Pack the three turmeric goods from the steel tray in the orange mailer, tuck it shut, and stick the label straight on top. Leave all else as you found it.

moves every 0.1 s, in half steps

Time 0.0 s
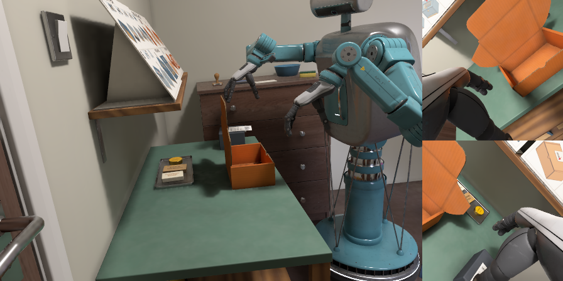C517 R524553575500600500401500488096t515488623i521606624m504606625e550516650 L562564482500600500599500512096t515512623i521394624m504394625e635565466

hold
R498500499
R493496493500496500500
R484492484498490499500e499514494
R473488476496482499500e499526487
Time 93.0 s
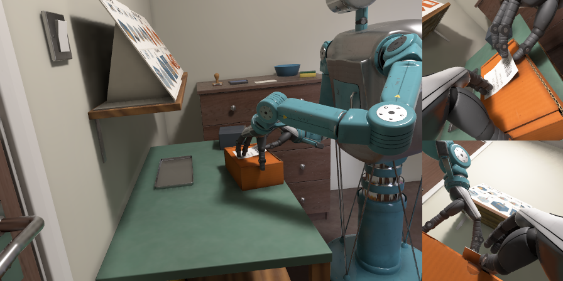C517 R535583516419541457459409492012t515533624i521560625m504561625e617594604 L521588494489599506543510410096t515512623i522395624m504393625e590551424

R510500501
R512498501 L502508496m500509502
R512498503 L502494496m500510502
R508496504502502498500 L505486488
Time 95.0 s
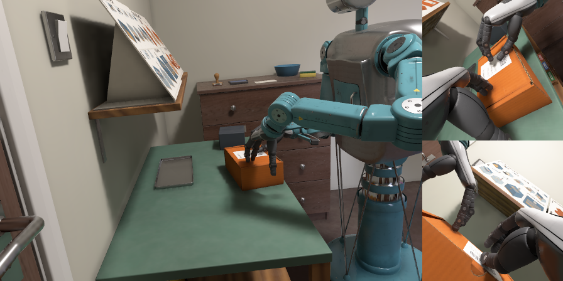C517 R527586514425561476442421482008t516537623i521560625m504561625e614594593 L527588481490599504543508410096t515512623i522395624m504395625e599547417

R457504493t499495501e463494490 Lm500498500
R459504492e452490499
R459504492t499493502e452488499
R459504492e456488497 Lm500498500
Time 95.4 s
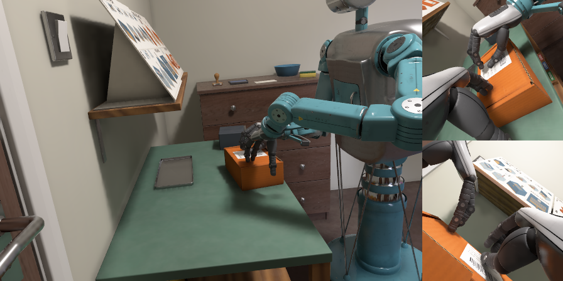C517 R519585512425561475442421482009t515537623i521560625m504561625e605592592 L527588481490599504543508410096t515512623i522395624m504395625e599547417

R457504493t499492502e452486499
R457506493t499492502e454486499
R462506494t499491502e464486494
R472508496 Lm500497500
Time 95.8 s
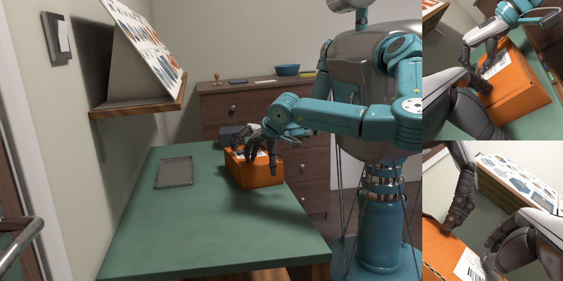C517 R511585511425561476442421482009t515536624i521560625m504561625e596589591 L527588481490599504543508410096t515512623i522395624m504395625e599547417

R484508499t499490502
R492508500
Rt499490502
Rt499489502
R496500500 L500500502
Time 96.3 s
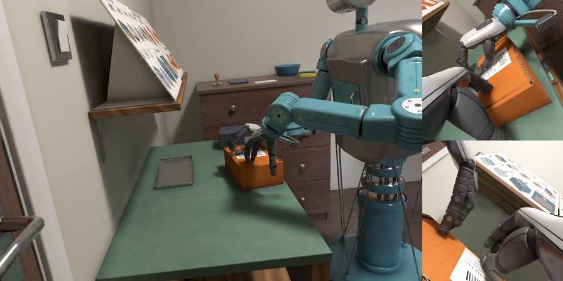C517 R511585511425561475442421482010t515535624i521560625m504561625e595588591 L527588481490599504543508410096t515512623i522395624m504394625e599547417

R496482500 L500486502
R499468516t499483502i500506500m500506500 L502468492
R507460542t499482500i500511500m500511500 L511456475m500502500
R512466569t500491499i500513500m500513500 L519456453
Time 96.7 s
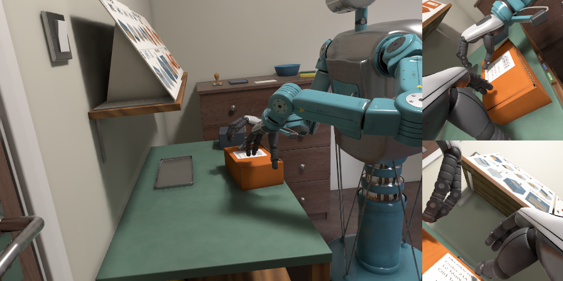C517 R511578517425562476441421482036t514517626i521568625m504568625e594588594 L529581477490599503543507410096t515512623i522395624m504393625e599545415

R515474589t501499498 L528464432
R516480599 L531472422
R516482599t501503500 L533474420
R511484587 L528478430
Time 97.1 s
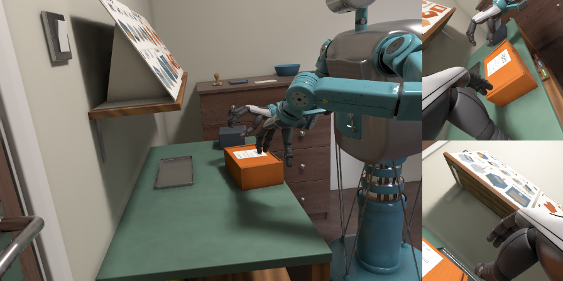C517 R515574537425561475441421481041t515519624i521574625m504574625e597589613 L535575461490599503543507410096t515512623i522395624m504394625e611535408

R510488568t500501500 L521484449
R507494544e514496535 L512490467
hold
R500500502
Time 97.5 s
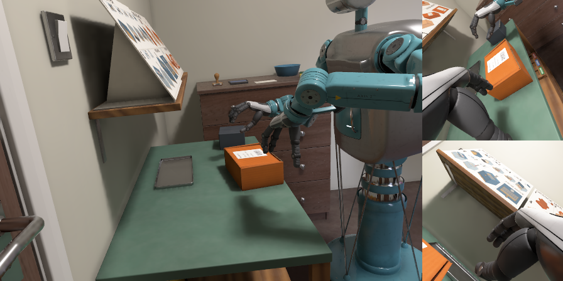C517 R516572545425562475441421482040t515519624i521574625m504574625e599587622 L537573455491599503543507410096t515512623i522395624m504394625e616531406

hold
hold
hold
hold
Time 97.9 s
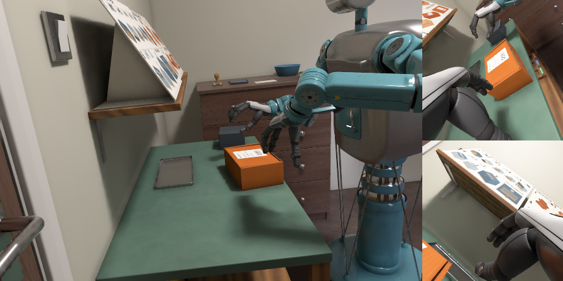C517 R516572545425561476441421482040t515519624i521574625m504574625e599587622 L537573455491600503543507410096t515512623i522395624m504394625e616531406

hold
hold
hold
hold
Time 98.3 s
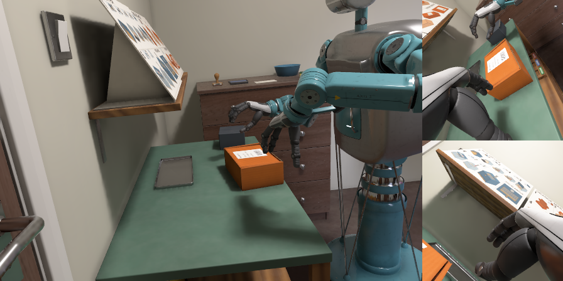C517 R516572545425561476441421482040t515519624i521574625m504574625e599587622 L537573455491600503543507410096t515512623i522395624m504394625e616531406

done
